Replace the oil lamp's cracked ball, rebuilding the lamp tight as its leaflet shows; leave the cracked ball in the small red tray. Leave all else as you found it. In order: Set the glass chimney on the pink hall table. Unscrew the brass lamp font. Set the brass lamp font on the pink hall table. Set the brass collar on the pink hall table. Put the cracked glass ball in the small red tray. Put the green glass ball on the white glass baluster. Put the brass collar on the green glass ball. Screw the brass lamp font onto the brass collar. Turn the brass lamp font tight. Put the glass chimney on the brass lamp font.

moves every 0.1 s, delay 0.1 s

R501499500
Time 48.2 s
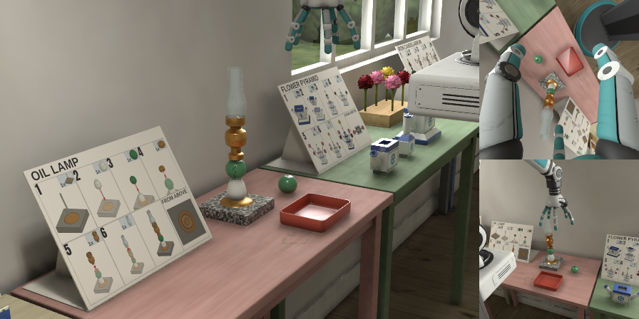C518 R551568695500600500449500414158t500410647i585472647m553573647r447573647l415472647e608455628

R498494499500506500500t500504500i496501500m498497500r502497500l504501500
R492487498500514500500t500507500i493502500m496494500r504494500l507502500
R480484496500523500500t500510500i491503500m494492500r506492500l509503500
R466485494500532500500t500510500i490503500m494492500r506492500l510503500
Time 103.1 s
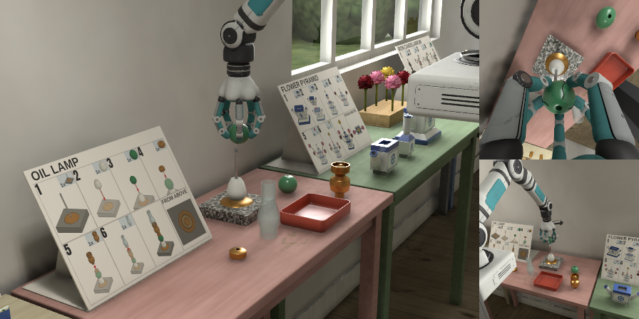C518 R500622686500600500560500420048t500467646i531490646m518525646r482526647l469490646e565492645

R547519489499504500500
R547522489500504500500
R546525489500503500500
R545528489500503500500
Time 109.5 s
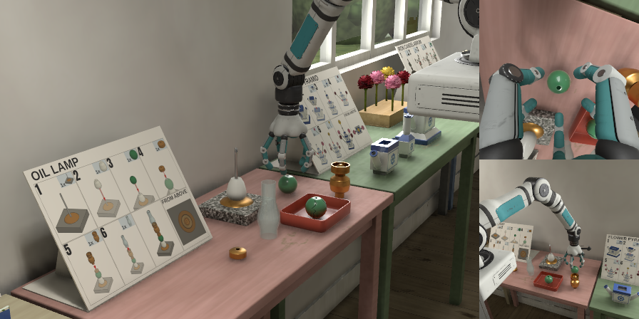C518 R532657724500600500532500405086t500449646i548484646m530541646r470541646l452484646e574517672

R501504499t500501500i499500500m499499500r501499500l501500500
R500511498t500505500i495501500m497497500r503496500l504501500
R500518498
R500522499t500505500i496502500m497497500r503496500l504501500
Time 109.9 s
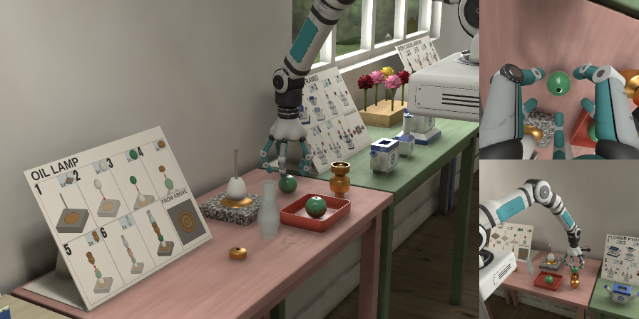C518 R532660724500600500532500405081t500452646i546485646m529539646r471540646l453485646e574519672

R501522500t500505500i496502500m498496500r503496500l504501500
R501519499t500505500i496502500m498496500r503496500l504501500
R501513499t500505500i495501500m498496500r503496500l504502500
R500506500t500505500i495501500m497497500r503496500l504502500
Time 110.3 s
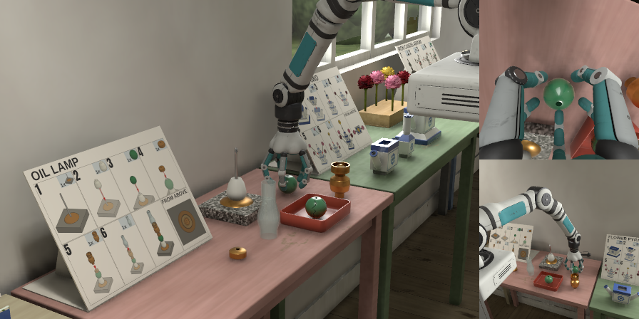C518 R532669723501600500532500405072t500457646i542486646m526536646r474536646l457486646e573527673

Rt500505500i496501500m497497500r503496500l504501500
R501499499t500505500i496502500m497497500l504501500
Rt500505500i496502500m498497500r503496500l504501500
Rt500505500i496502500m498497500l504501500
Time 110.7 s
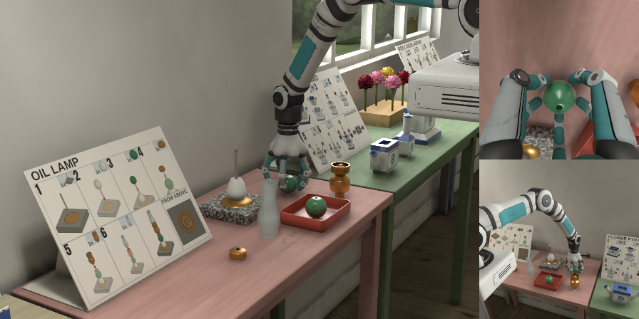C518 R532671723500600500532500405060t500464646i536488646m523532646r478531646l462488646e573529673

Rt500505500i496501500m498497500r503497500l504501500
Rt500499500i496501500m498497500r503497500l504501500
Rt500498500i496501500m498497500r502496500l504501500
Ri499500500m498497500r499500500l504501500
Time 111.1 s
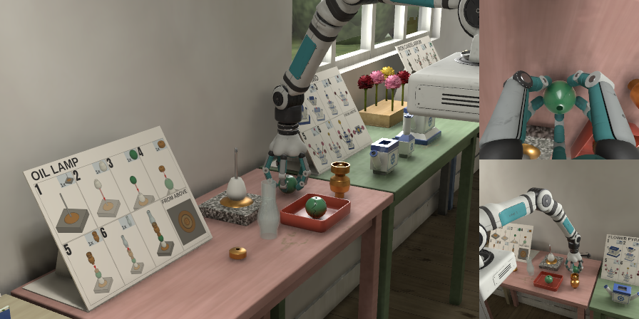C518 R532671724500600500532500405053t500466647i533489647m521529646r480528647l467489646e573529673

Rt500501500m500499500r500499500l500501500
Rt500508497i490503496m495493497r506492496l508503497
Rt500514495i482506492m490486493r511485492l517506493
Rt500517493i477508489m486481490r514481489l522507490
R501497500l521507490
R500488499t500515494
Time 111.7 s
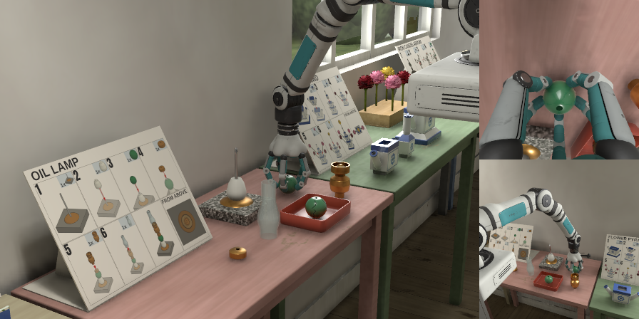C518 R532671723500600500532500405049t500468646i531490646m519527646r481526646l469490646e573529673

R498477497500499500500m488482491
R493466492500497500500
R487458486500495500500
R481456481500494500500
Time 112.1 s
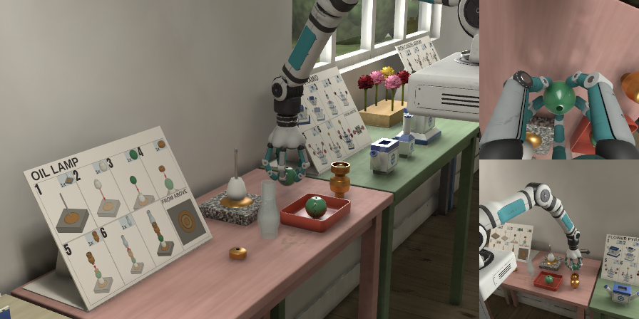C518 R531662722500600500534500406049t500468646i531490646m519527646r481526646l469490646e573521671

R479458477500494500500
R477460475499494500500
R476461475499495500500
R475462475500495500500
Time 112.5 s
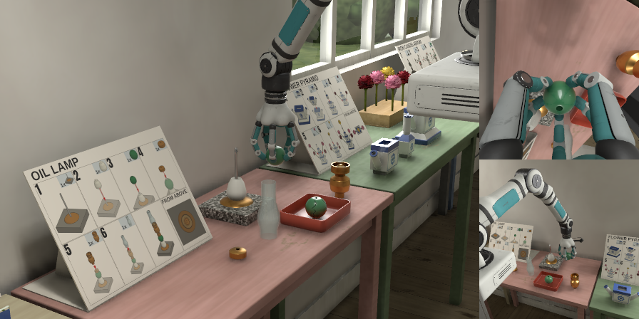C518 R521644712500600500543500410048t500468646i531490646m519527646r481526646l469490646e570506663

R475464473500494500500
R473465473499493500500
R473467472499493500500
R472470471500493500500
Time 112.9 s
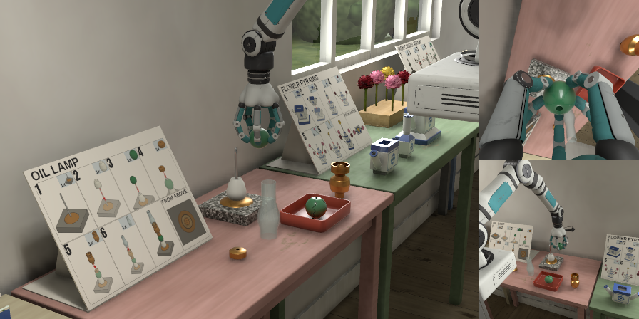C518 R510629701500600500551500414048t500468646i531490646m519527646r481526646l469490646e568496654

R473475471500493500500
R478488477499494500500
R484501484499495500500
R492511492
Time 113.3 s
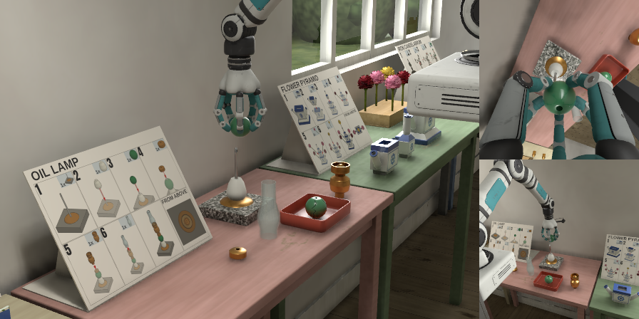C518 R498619689500600500559500419048t500468646i531490646m519527646r481526646l469490646e565492646

R499513497500498501500
R502508500500499501500
R502501501
hold
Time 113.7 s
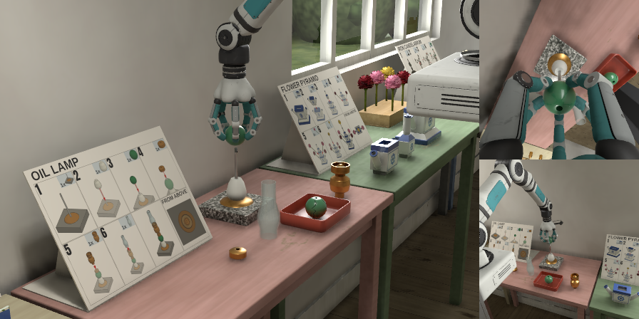C518 R496624687500600500562500421048t500468646i531490646m519527646r481526646l469490646e562496645

hold
R502499500i479509490
R502501500
R502502500
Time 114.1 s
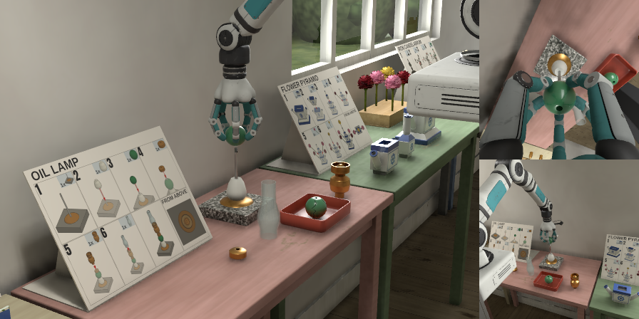C518 R496624687500600500562500421048t500468646i531490646m519527646r481526646l469490646e562496646

R502503501
R501503501
R501503500
R501503500
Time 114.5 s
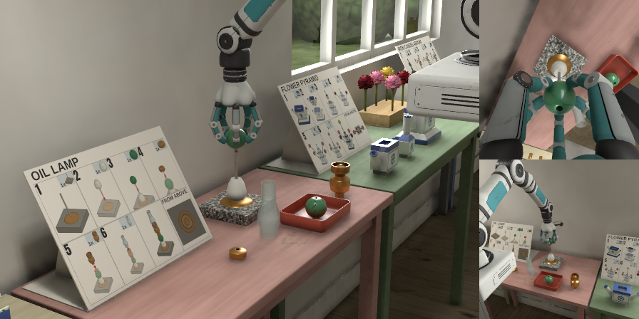C518 R496626687500600500562500421048t500468646i531490646m519527646r481526646l469490646e562497646

R501503500
R501503500
R502503500
R502503500
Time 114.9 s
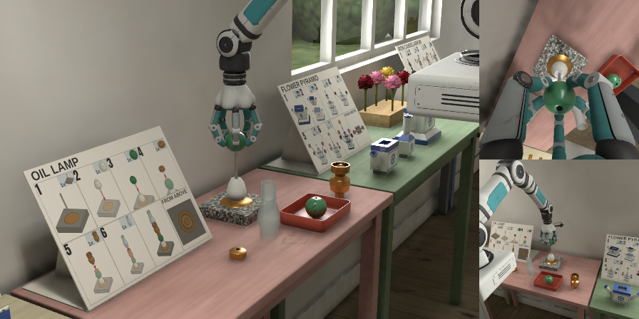C518 R496629687500600500562500421048t500468646i531490646m519527646r481526646l469490646e561498646

R502503500
R501503500
hold
hold
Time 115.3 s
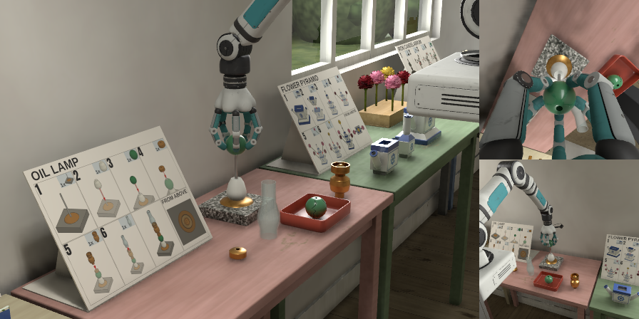C518 R496630687500600500562500421048t500468646i531490646m519527646r481526646l469490646e561499647

hold
R502511500
R502524500
R501531500
